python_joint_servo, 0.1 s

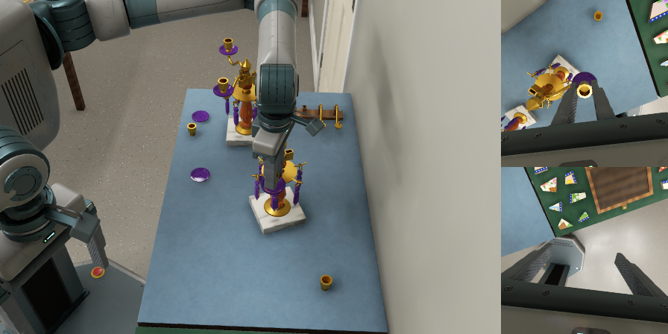R joints 110 47 -88 122 -69 97 -103, 478 -212 1179, 0 0 -100, 0 -100 0, 128. L joints 95 51 -98 113 90 -88 70, 551 283 1008, -2 5 -100, 13 -99 -5, 28. Torso joints 762. Base. Camera 893 -414 1821, -35 61 -71, 87 50 0
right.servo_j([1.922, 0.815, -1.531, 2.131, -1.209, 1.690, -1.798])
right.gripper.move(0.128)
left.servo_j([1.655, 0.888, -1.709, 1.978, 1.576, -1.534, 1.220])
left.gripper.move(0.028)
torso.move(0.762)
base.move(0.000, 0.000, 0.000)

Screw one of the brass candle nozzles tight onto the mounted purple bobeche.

right.servo_j([1.927, 0.813, -1.528, 2.127, -1.203, 1.694, -1.799])
left.servo_j([1.662, 0.888, -1.710, 1.978, 1.583, -1.538, 0.564])
left.gripper.move(0.022)
torso.move(0.760)
